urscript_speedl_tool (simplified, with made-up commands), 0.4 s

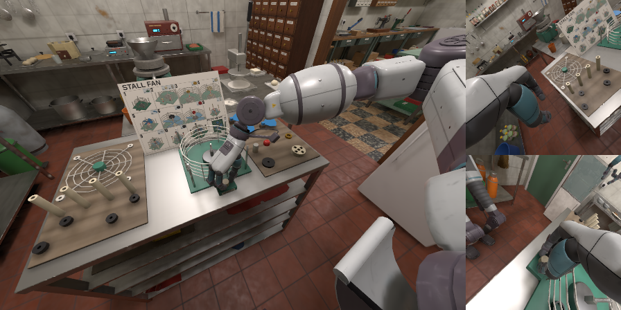R -21 451 323, 1 100 0, -77 0 -63, 16, tips 22 41 152, 29 76 154, 6 78 154. L -620 213 68, 0 100 1, 19 1 -98, 18, tips 21 -31 153, 23 -84 155, 9 -54 93. Base. Head -33 45. Camera 496, 0 70 71, 100 0 0

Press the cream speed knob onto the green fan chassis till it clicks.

right: speedl(in_tool([0.000, 0.000, 0.000, 0.00, 0.00, 0.00]), a=5)
right: rq_move(218)
right: set_thumb([0.000, -0.037, 0.010])
right: set_index([0.001, 0.018, 0.005])
right: set_middle([-0.001, 0.018, 0.005])
left: speedl(in_tool([0.000, 0.000, 0.000, 0.00, 0.00, 0.00]), a=5)
left: rq_move(217)
left: set_thumb([0.000, 0.000, 0.000])
left: set_index([0.000, 0.000, 0.000])
left: set_middle([0.000, 0.000, 0.000])
set_base([0.000, 0.000, 0.000])
set_head([0.00, 0.00])
